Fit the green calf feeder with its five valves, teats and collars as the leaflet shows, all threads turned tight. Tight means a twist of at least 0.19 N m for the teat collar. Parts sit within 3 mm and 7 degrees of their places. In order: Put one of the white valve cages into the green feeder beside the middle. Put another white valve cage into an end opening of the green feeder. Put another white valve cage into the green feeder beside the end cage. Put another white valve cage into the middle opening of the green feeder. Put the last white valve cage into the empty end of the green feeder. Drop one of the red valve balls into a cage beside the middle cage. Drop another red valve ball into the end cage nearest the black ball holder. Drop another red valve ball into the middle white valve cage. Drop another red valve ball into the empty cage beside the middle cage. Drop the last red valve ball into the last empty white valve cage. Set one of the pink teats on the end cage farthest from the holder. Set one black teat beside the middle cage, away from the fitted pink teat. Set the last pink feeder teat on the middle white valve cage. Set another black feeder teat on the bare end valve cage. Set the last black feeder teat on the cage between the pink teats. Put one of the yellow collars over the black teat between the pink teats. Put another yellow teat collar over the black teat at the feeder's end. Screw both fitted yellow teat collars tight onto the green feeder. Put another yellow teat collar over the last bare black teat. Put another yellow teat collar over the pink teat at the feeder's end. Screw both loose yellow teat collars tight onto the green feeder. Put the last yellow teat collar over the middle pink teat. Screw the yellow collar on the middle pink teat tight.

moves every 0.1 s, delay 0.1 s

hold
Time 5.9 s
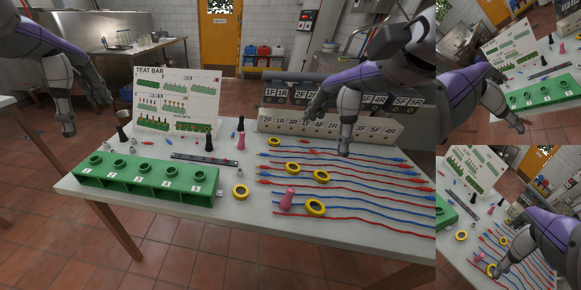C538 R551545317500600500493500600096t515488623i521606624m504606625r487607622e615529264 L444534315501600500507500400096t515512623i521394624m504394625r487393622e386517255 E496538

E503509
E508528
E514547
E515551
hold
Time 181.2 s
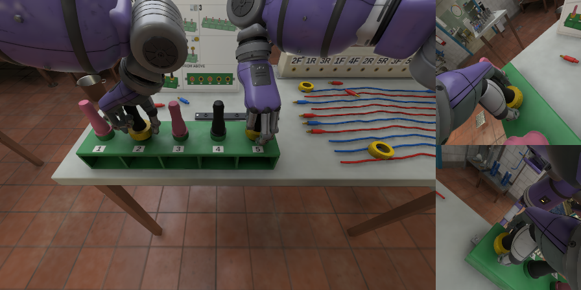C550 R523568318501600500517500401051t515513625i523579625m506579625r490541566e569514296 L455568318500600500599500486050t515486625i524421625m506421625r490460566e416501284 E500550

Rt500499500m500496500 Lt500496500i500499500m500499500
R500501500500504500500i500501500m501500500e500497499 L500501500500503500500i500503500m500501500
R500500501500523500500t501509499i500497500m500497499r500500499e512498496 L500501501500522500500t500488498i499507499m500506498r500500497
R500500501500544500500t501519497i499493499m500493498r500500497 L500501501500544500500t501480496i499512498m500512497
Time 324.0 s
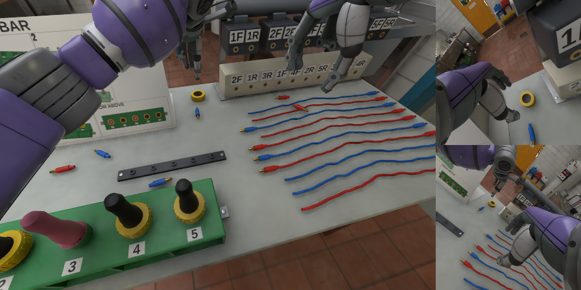C550 R537534315501600500462500592059t515510624i524584625m506584625r490540566e605530275 L480563376500600499544499410059t515490624i524416626m506416625r490460566e444534298 E500550

L501529509501488500500
L500516503
L500506501501498500500
hold
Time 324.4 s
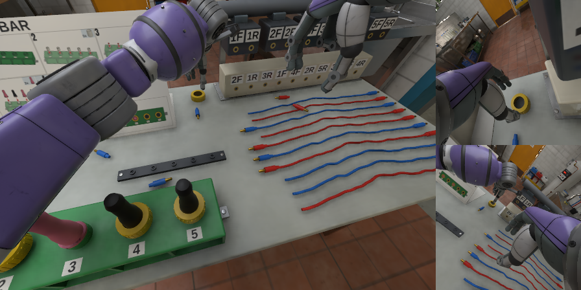C550 R537534315501600500462500592059t515510624i524584625m506584625r490540566e605530275 L481575382500600500559500419059t515490624i524416626m506416625r490460566e455536298 E500550

hold
L500511501
L500521502
L501526502
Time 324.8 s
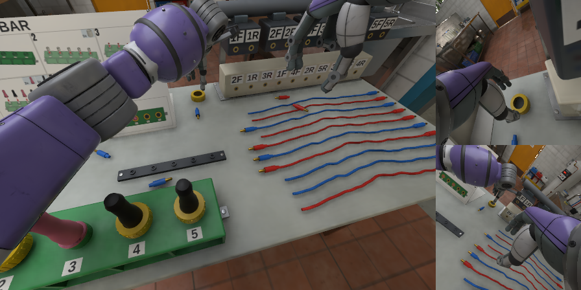C550 R537534315500600500462500592059t515510624i524584625m506584625r490540566e605530275 L481576382500600500559500419059t515490624i524416626m506416625r490460566e455537298 E500550

L501522502500499501500
L500519501
L500515500500500500500
hold
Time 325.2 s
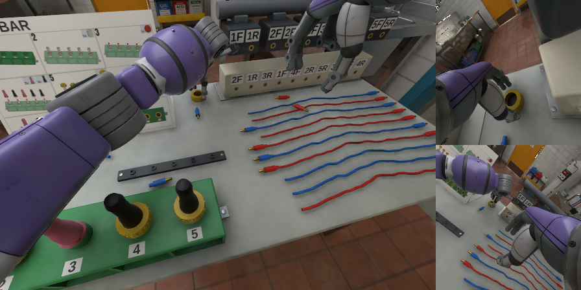C550 R537534315500600500462500592059t515510624i524584625m506584625r490540566e605530275 L481586382499600500560500420059t515490624i524416626m506416625r490460566e457541297 E500550

L500503500
L500500500
hold
Lt500497500i500502500m500503500
Lt500495500i500504500m500505500
Li500505500m500505500
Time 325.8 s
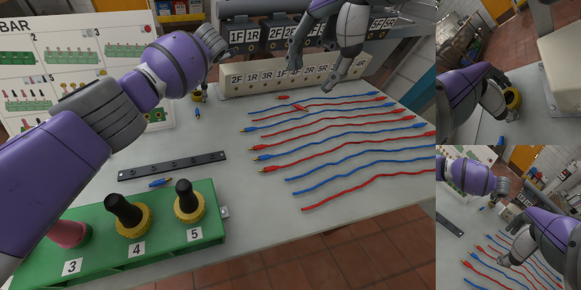C550 R537534315500600500462500592059t515510624i524584625m506584625r490540566e605530275 L481588382500600500560500420058t515490624i524417626m506416625r490460566e457542297 E500550

Lt500496500i500505500m500505500
Lt500496500i500505500m500505500
Lt500496500i500506500m500505500
Lt500501500i500502500m500500499
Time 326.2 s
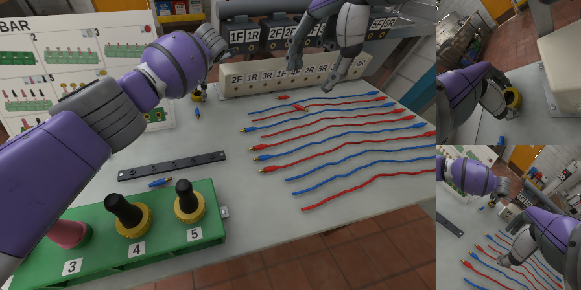C550 R537534315500600500462500592059t515510624i524584625m506584625r490540566e605530275 L481588382500600500560500420048t515485625i524423626m506422626r490460566e457542297 E500550

Lt501492499i500503499m500503499r500499499
Lt501483497i499506498m500507498r500500497
Lt502476495i499510498m500511497
L500498500500501500500t501478496r500500497
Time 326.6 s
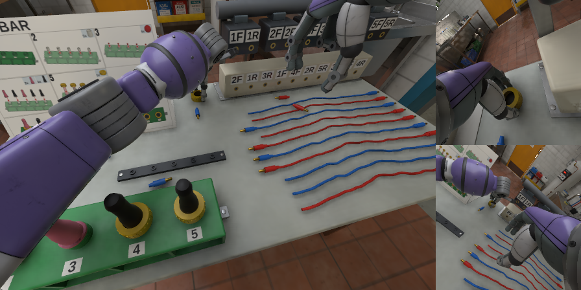C550 R537534315500600500462500592059t515510624i524584625m506584625r490540566e605530275 L481588382500600500560500420045t515484624i524424625m506423625r490460565e457542297 E500550

L500487499500507500500t501478496i499512498m500512497r500500497
L499475496500514500500r500500497
L498464486500521500500r500500497e458494500
L496459475500526500500e447492498
